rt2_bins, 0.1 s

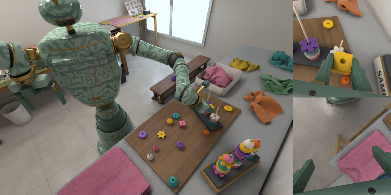R 398 -106 370, 0 0 -100, 0 100 0, 110. L 461 594 189, -4 73 -68, 100 6 0, 31. Base. Camera 867 227 733, -72 10 -68, 22 97 -9

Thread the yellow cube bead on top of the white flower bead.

0 128 128 128 128 128 128 0 127 132 129 128 128 131 210 128 128 128
